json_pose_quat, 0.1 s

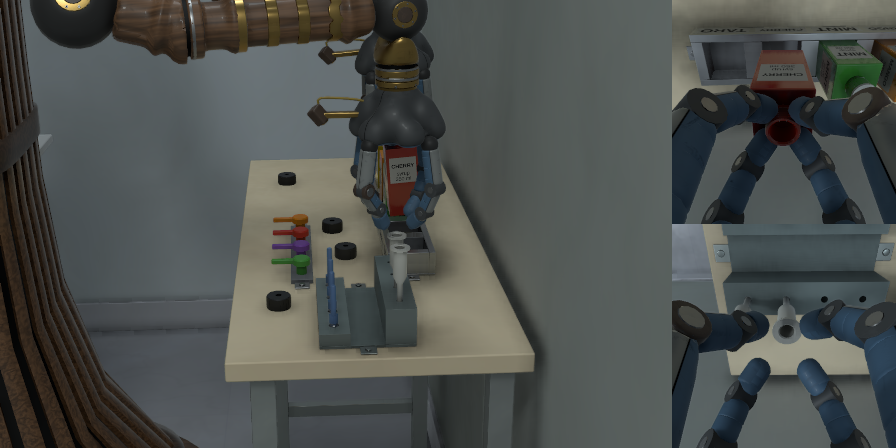R 595 -350 176, 0 0 -100, 71 70 0, 41, tips 0 -30 179, 31 0 179, 0 30 178, -30 0 179. L 627 -53 214, 8 9 -99, -71 70 1, 20, tips 0 19 178, 21 0 178, 0 -21 178, -19 0 178. Base. Camera 458 -1734 656, 3 94 -34, 100 -4 -1
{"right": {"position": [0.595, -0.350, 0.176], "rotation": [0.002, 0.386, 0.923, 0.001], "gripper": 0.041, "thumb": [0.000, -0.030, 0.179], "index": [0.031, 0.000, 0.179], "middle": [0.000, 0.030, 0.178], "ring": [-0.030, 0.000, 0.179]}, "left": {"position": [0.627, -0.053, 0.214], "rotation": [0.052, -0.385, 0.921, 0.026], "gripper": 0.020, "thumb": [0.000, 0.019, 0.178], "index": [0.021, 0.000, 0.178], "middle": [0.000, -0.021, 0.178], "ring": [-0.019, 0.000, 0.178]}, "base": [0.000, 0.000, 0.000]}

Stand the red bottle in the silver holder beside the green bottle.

{"right": {"position": [0.595, -0.351, 0.176]}, "left": {"position": [0.626, -0.052, 0.200], "rotation": [0.056, -0.383, 0.922, 0.021], "gripper": 0.006, "thumb": [0.000, -0.010, 0.158], "index": [-0.021, 0.000, 0.146], "middle": [0.000, 0.019, 0.147], "ring": [0.023, 0.000, 0.146]}}
